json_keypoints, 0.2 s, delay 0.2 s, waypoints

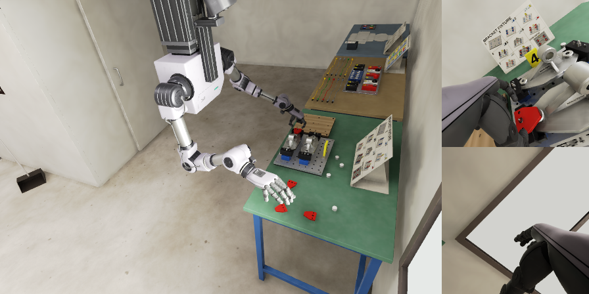R 535 -313 405, 51 -19 -84, 85 -7 53, 96, tips 15 -12 123, 26 105 124, 5 106 125, -16 106 122, -40 102 103. L 346 608 112, 1 2 -100, -99 -14 -1, 37, tips 16 -11 118, 24 -81 119, 5 -44 63, -12 -43 57, -28 -40 52. Base. Camera 757 -930 1152, -47 65 -60, 86 49 -13
{"right": {"points": [473.7, -290.5, 506.0, 485.7, -309.1, 374.5, 583.9, -317.1, 435.8], "thumb": [15.0, -12.1, 123.1], "index": [25.9, 105.4, 124.4], "middle": [5.0, 106.3, 125.3], "ring": [-16.1, 106.2, 121.7], "little": [-39.7, 102.0, 103.2]}, "left": {"points": [345.6, 605.7, 232.3, 318.4, 603.8, 112.1, 374.4, 611.4, 112.6], "thumb": [16.1, -11.2, 117.6], "index": [23.8, -81.1, 118.5], "middle": [5.0, -44.4, 63.3], "ring": [-11.7, -42.6, 56.7], "little": [-27.7, -40.0, 51.5]}, "base": [0.0, 0.0, 0.000]}

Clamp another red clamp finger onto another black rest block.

{"right": {"points": [473.8, -291.0, 506.2, 485.8, -309.8, 374.8, 583.9, -317.8, 436.1]}, "left": {"points": [351.4, 577.9, 271.9, 325.0, 575.5, 151.6, 380.3, 584.0, 152.3], "thumb": [15.1, -10.2, 115.6], "index": [23.8, -82.1, 116.5], "middle": [5.0, -42.4, 70.3], "ring": [-11.8, -41.9, 61.0], "little": [-27.8, -39.3, 55.1]}, "base": [0.5, 0.0, 0.000]}
